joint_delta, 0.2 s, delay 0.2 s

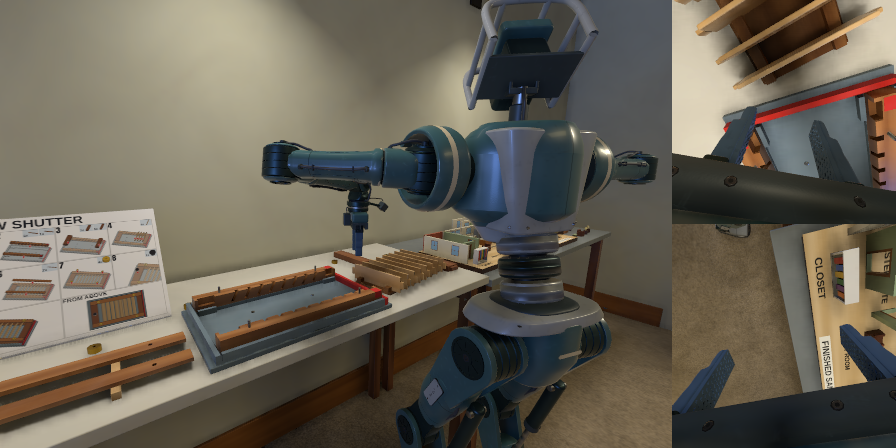R joints 74 88 -76 126 -91 89 -71, 329 -373 158, 0 0 -100, 95 32 0, 110. L joints 97 66 -107 129 -95 81 139, 343 253 126, 0 1 -100, -97 25 1, 56. Torso joints 422. Base. Camera -532 620 388, 93 -32 -19, -32 -95 0

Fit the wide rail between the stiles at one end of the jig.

R501500501500502502500500 L501290508370540476436500 T499 B500500500
